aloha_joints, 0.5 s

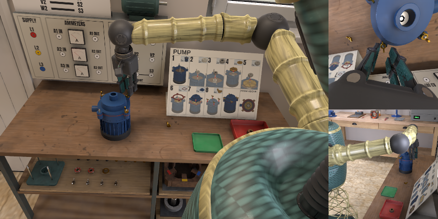R joints 107 21 79 95 98 88 -58, 755 46 171, 9 -11 -99, 77 64 0, 26. Torso joints 557. Base. Camera -17 257 693, 71 -35 -62, -38 -92 7
[1.861, 0.365, 1.380, 1.655, 1.717, 1.539, -1.012, 0.23, 0.557, 0.000, 0.000, 0.000]

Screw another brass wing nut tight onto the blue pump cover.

[1.847, 0.387, 1.386, 1.661, 1.700, 1.543, -1.025, 0.01, 0.557, 0.000, 0.000, 0.000]
